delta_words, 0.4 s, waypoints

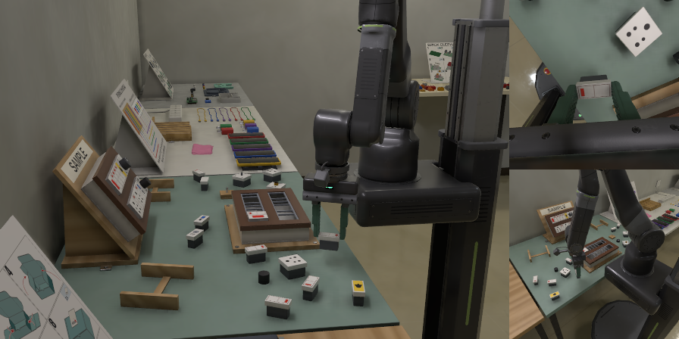R 156 466 1090, 0 100 0, -96 0 27, 44. Base. Camera 544, 0 29 96, 100 1 0

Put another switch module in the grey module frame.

R left 38 up 35 away 39 cw 40 close 10 B500500500
